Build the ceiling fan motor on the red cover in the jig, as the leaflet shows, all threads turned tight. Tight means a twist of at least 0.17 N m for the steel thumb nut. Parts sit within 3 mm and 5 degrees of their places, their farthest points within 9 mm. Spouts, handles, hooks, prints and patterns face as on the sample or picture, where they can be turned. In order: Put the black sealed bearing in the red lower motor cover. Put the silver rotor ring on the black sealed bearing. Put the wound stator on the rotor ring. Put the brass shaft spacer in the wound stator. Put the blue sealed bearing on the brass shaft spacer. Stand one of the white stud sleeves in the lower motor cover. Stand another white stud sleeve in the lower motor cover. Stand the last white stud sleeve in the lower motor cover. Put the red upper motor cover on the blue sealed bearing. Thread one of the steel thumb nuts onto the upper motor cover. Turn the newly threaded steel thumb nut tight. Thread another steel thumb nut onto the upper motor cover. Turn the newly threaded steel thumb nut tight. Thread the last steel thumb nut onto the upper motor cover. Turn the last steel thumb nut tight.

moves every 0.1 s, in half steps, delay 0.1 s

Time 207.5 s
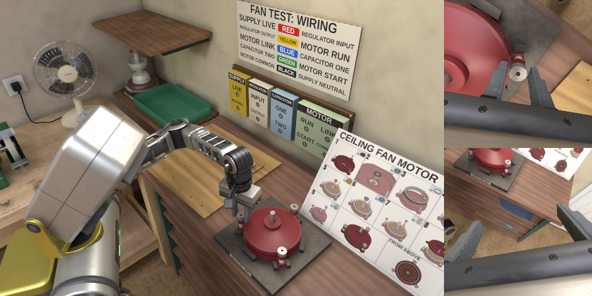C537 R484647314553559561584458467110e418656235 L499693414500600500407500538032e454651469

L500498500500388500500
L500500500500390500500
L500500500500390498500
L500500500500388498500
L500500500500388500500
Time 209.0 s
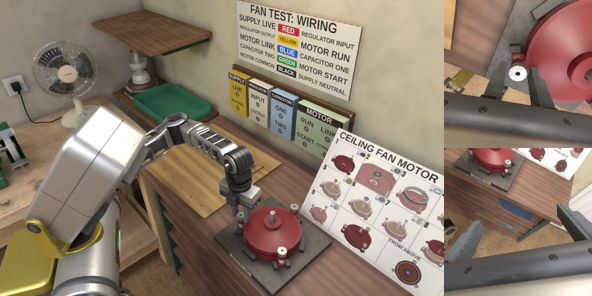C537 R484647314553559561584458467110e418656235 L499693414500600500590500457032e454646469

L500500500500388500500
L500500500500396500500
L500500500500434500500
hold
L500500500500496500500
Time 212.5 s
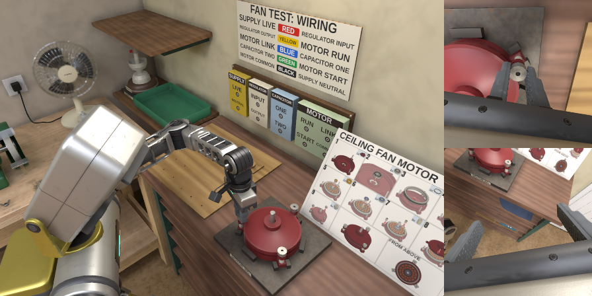C537 R484647314553559561584458467110e417656235 L499693414500600500478500597023e454652469

L500500500500612500500
L500500500500612500500
L500500500500604500500
L500500500500566500500
hold
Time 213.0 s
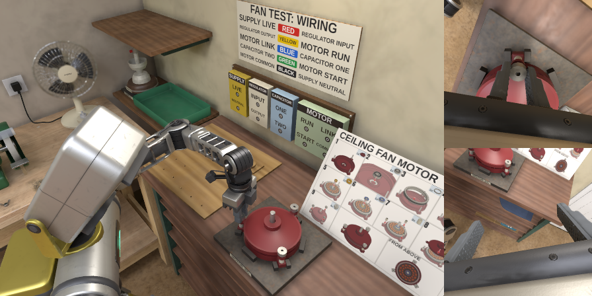C537 R484647314553559561584458467110e418656235 L499693414500600500562500578023e454652469

L500500500500504500500
hold
L500500500500500500510
L500500500500500500509
L500500500500492500500
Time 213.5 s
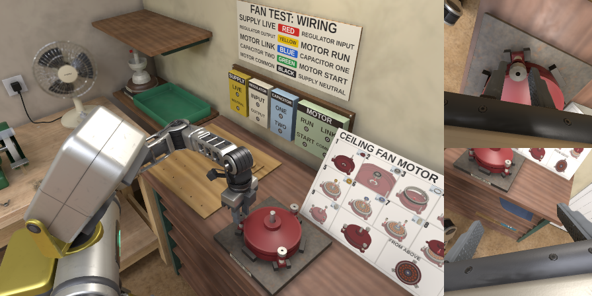C537 R484647314553559561584458467110e418656235 L499693414500600500564500577032e454652469

L500500500500454500500
L500500500500414500500
L500500500500394500500
L500500500500388500500
L500500500500388500500
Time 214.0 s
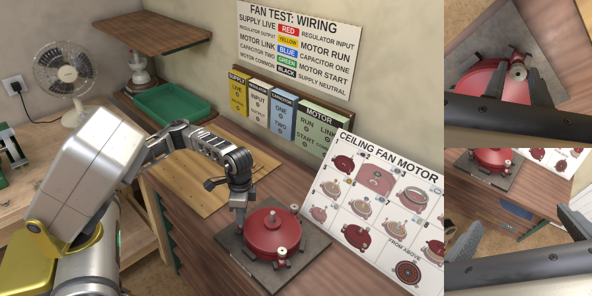C537 R484647314553559561584458467110e418656235 L499693414500600500495500600032e454652469

L500500500500388500500e498490502
L500500500500388500500
L500498500500388500500
L500500500500388500500
L500500500500388500500
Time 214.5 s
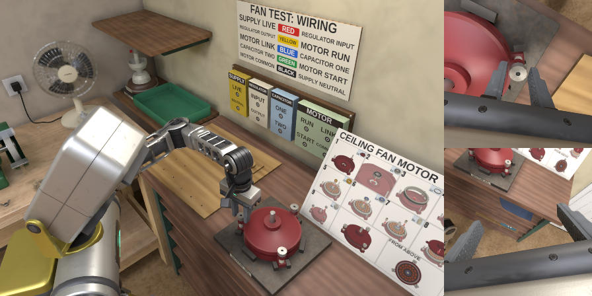C537 R484647314553559561584458467110e418656235 L499693414500600500412500547032e454651469

L500500500500388500500
L500500500500388500500
L500500500500390500500
L500500500500390500500
L500500500500388500500
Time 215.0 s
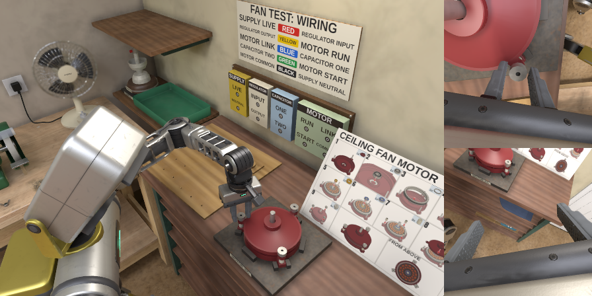C537 R484647314553559561584458467110e418656235 L499693414500600500414500450032e454650469

L500500500500388500500e498492502
L500500500500388500500
L500500500500388500500
L500500500500388500500
L500500502502388500500
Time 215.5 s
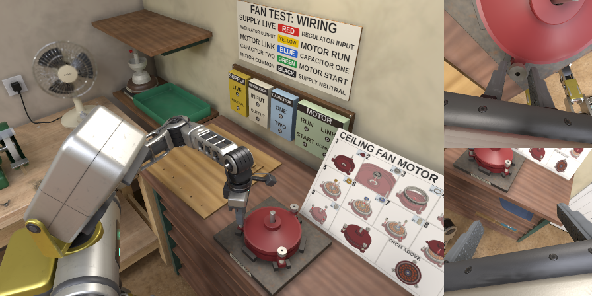C537 R484647314553559561584458467110e418656235 L499693414500600499499499400032e454649469

L500500500502388500500
L500500500500388500500e498492502
L500500500500390500500
L500500500500390500500
L500500500500388500500
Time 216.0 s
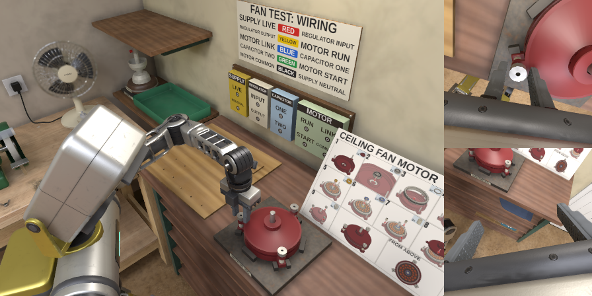C537 R484647314553559561584458467110e417656235 L499693414500600500585500447032e454647469

L500500500500388500500
L500500500500388500500
L500500500500396500500e498488500
L500500500500434500500
hold
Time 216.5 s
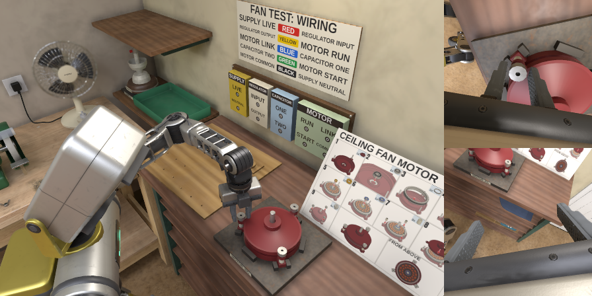C537 R484648314553559561584458467110e418656235 L499693414500600500594500534032e453646469

L500500500500496500500
L500500500500500500468
hold
hold
hold
L500500500500508500500
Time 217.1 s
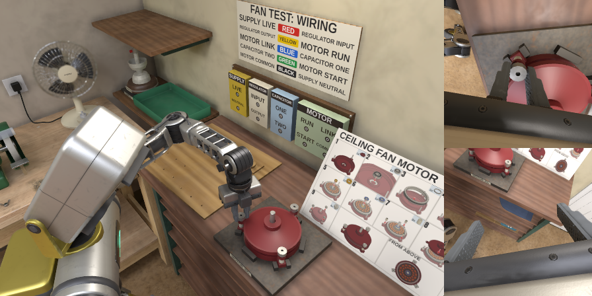C537 R484647314553559561584458467110e418656235 L499693414500600500594500535023e453646469

L500500500500546500500
L500500500500586500500
L500500500500608500500
L500500500500612500500
L500500500500612500500
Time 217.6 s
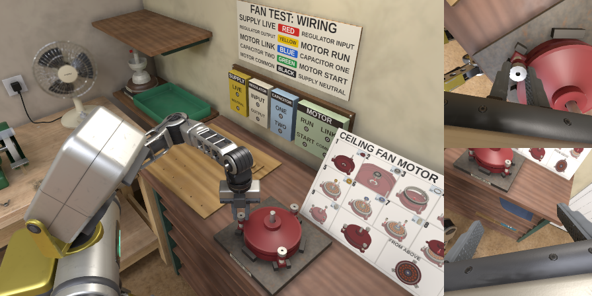C537 R484647314553559561584458467110e418656235 L499693414500600500596500473023e454647469

L500500500500612500500
L500500500500612500500
L500500500500612500500
L500500500500612500500
L500500500500612500500e500498500
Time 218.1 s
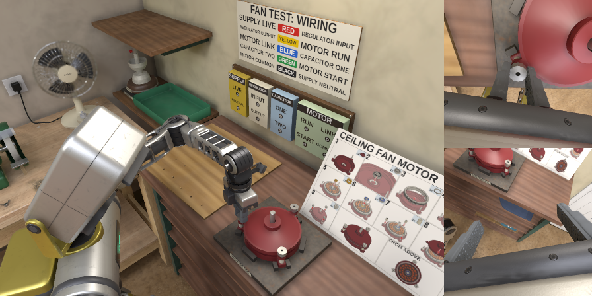C537 R484647314553559561584458467110e418656235 L499693414500600500526500404023e454649469

L500500500500612500500
L500500500500612500500
L500500500500612500500
L500500500500612500500
L500500500500612500500
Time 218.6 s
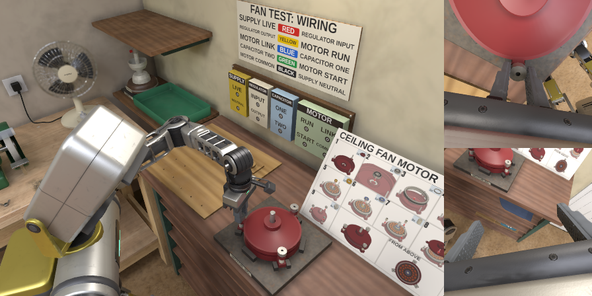C537 R484647314553559561584458467110e417656235 L499693414500600500431500428023e454650469

L500500500500612500500
L500500500500612500500
L500500500500612500500
L500500500500612500500
L500500500500612500500
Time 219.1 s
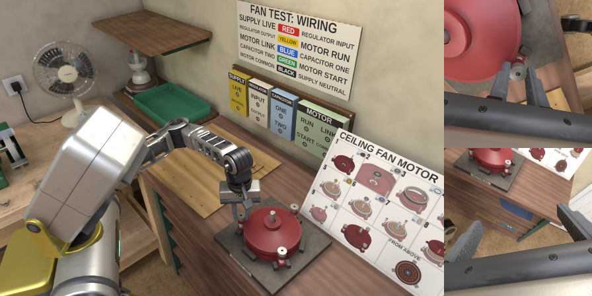C537 R484647314553559561584458467110e417656235 L499693414500600500402500522023e454651469

L500500500500612500500e498496502
L500500500500612500500
L500500500500610500500
L500500500500610500500
L500500500500612500500
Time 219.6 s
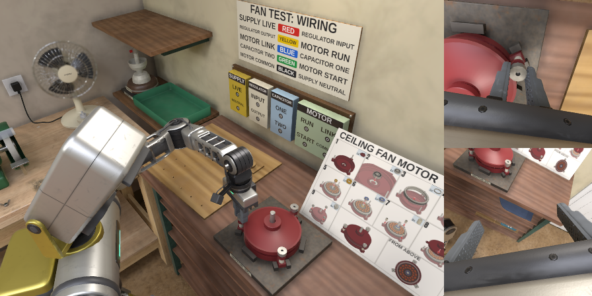C537 R484647314553559561584458467110e418656235 L499693414500600500468500595023e454651469

L500500500500612500500
L500500500500612500500
L500500500500606500500
L500500500500566500500
L500500500500524500500
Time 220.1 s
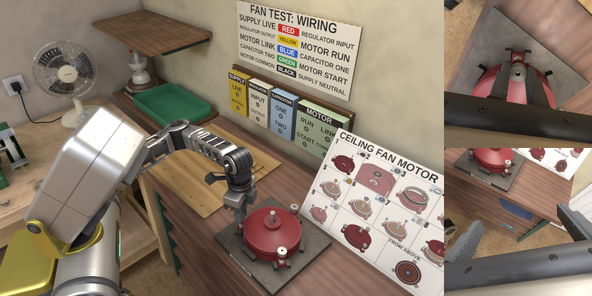C537 R484647314553559561584458467110e418656235 L499693414500600500561500580023e454653469

hold
hold
L500500500500500500510
L500500500500500500509
L500500500500494500500
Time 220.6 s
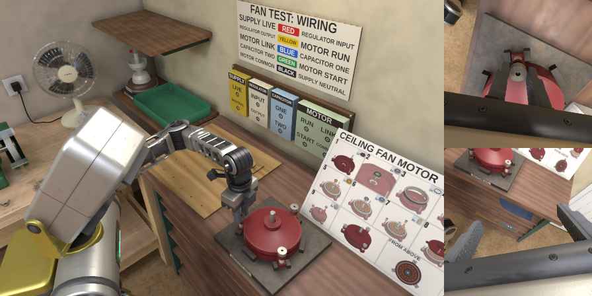C537 R484647314553559561584458467110e418656235 L499693414500600500564500577032e454653469

L500500500500456500500
L500500500500416500500
L500500500500398500500e500494500
L500500500500394500500
L500500500500394500500
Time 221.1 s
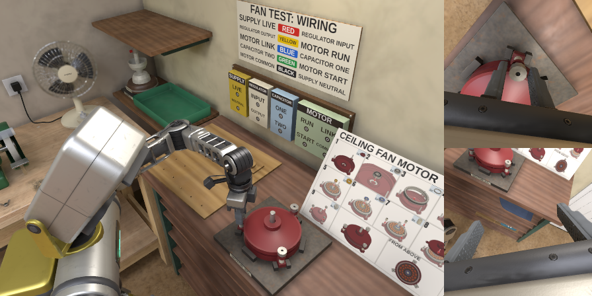C537 R484647314553559561584458467110e418656235 L499693414500600500509500600032e454652469

L500500500500394500500
L500500500500394500500
L500500500500394500500e498492502
L500500500500392500500
L500500500500392500500
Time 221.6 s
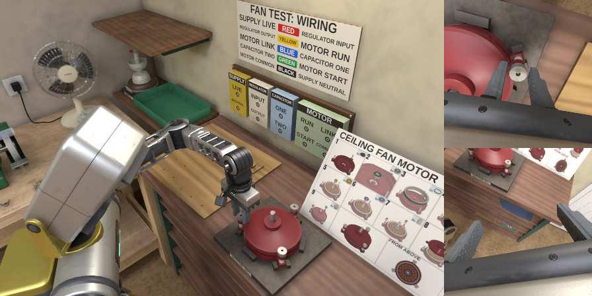C537 R484647314553559561584458467110e418656235 L499693414500600500423500563032e454651469

L500500500500394500500
L500500500500394500500
L500500500500394500500
L500500500500394500500
L500500500500394500500
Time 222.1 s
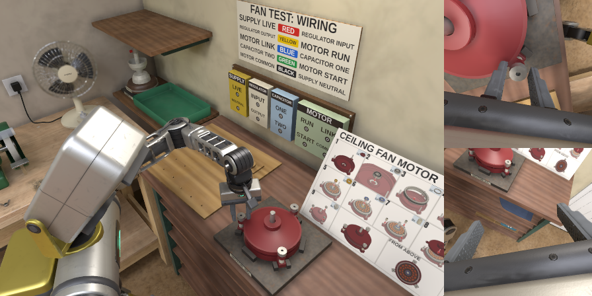C537 R484647314553559561584458467110e418656235 L499693414500600500404500471032e454650469

L500500500500394500500
L500500500500392500500e498492502
L500500500500392500500
L500500500500394498500
L500500500500394500500
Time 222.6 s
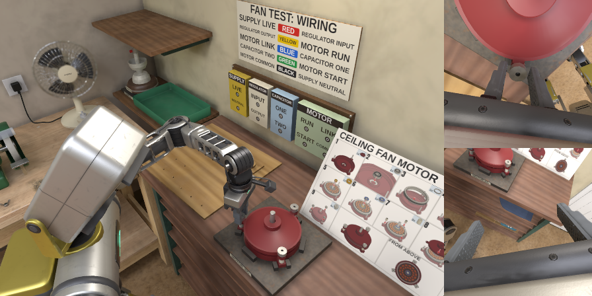C537 R484647314553559561584458467110e418656235 L499693414500600500472500404032e454649469

L500500502500394500500
L500500500500394500500
L500500500500394500500e500486498
L500500500500400500500
L500498500500436500500
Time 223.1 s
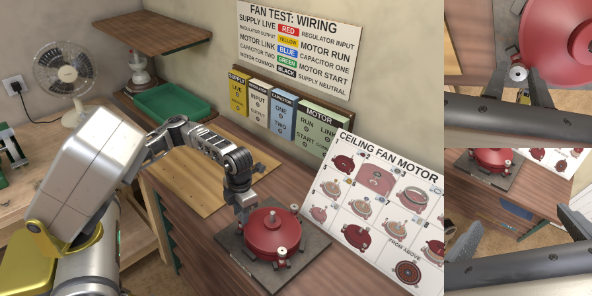C537 R484647314553559561584458467110e418656235 L499693414500600500563500423032e453647469

hold
L500500500
L500500500500500500468
hold
hold
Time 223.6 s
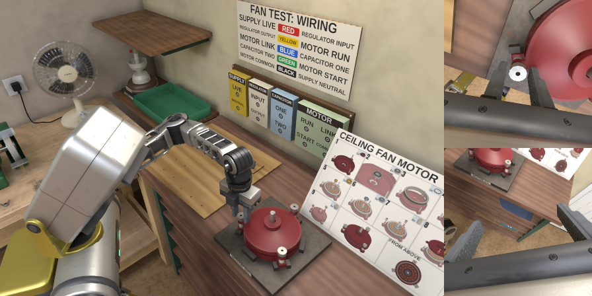C537 R484647314553559561584458467110e418656235 L499693414500600500577500436023e453647469

hold
L500500500500508500500
L500500500500544500500
L500500500500584500500
L500500500500602500500
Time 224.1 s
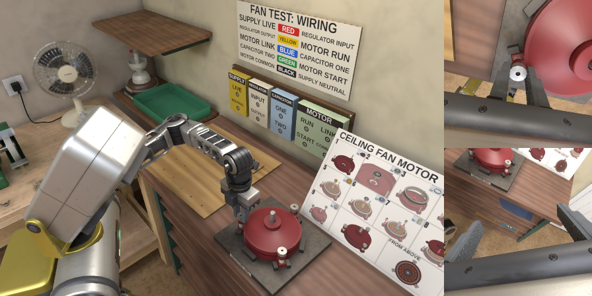C537 R484647314553559561584458467110e418656235 L499693414500600500553500415023e454648469

L500500500500606500500
L500500500500608500500
L500500500500608500500
L500500500500606500500
L500500500500606500500
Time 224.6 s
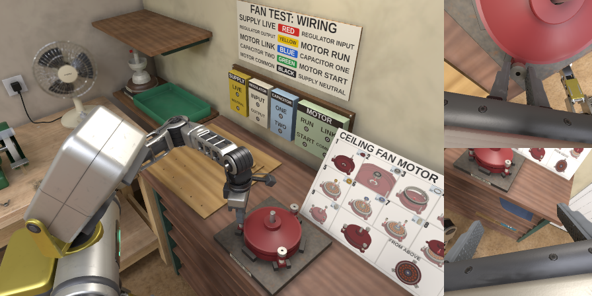C537 R484647314553559561584458467110e418656235 L499693414500600500460500409023e454649469

L500500500500608500500
L500500500500608500500
L500500500500608500500
L500500500500608500500
L500500500500608500500e500500500
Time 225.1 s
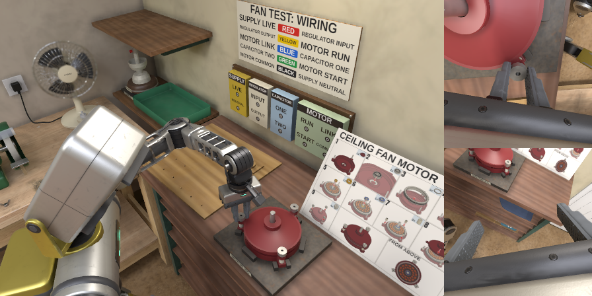C537 R484647314553559561584458467110e418656235 L499693414500600500401500483023e454651469

L500500500500608500500
L500500500500608500500
L500500500500608500500
L500500500500610500500
L500500500500612500500
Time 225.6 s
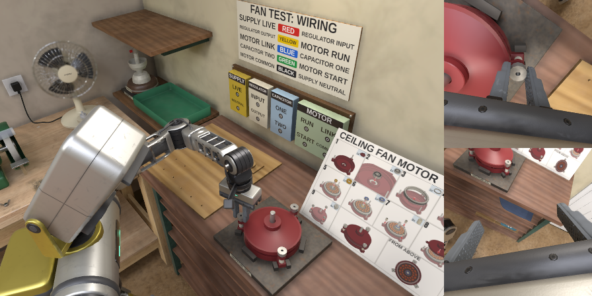C537 R484647314553559561584458467110e418656235 L499693414500600500430500572023e454652469

L500500500500612500500
L500500500500606500500
L500500500500570500500e498494502
hold
hold
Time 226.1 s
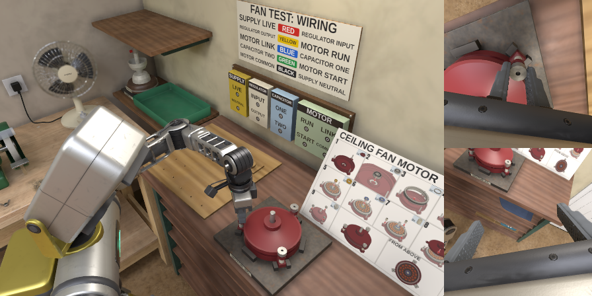C537 R484647314553559561584458467110e418656235 L499693414500600500489500599023e454651469

L500500500500508500500
hold
L500500500500508500512
hold
L500498500
L500488500
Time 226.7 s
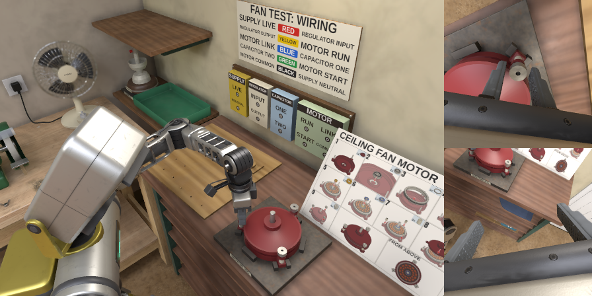C537 R484647314553559561584458467110e418656235 L499693414500600500493500600035e454651469

L500474500
L496454500e498460498
L492436501e494446499
L482422502e486432500
L470422500e477430503
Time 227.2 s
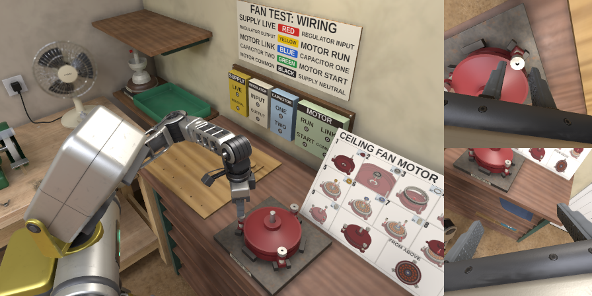C537 R484647314553559561584458467110e418656235 L497679414500600500493500600035e453640469

L458430501e471438507
L453444503e471456511
L462462502
L474476501e485484506
L486490500e490486503
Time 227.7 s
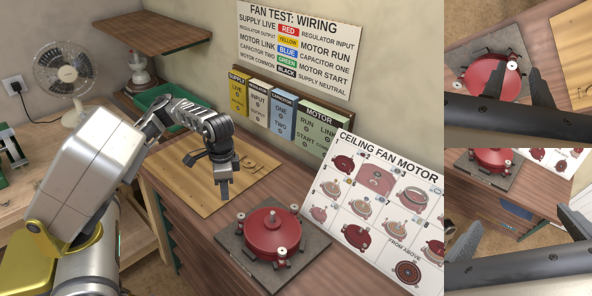C537 R484647314553559561584458467110e418656235 L487666415500600500493500600035e446630471

hold
L500500500
hold
hold
hold
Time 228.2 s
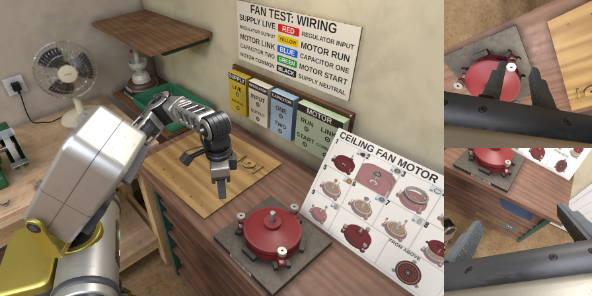C537 R484647314553559561584458467110e418656235 L487666415500600500493500600035e446629471

hold
hold
hold
hold
hold
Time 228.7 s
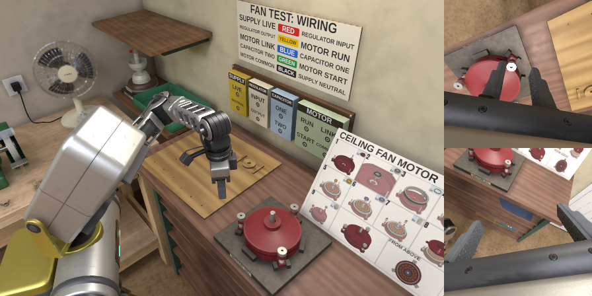C537 R484647314553559561584458467110e418656235 L487666415500600500493500600035e446629471

done
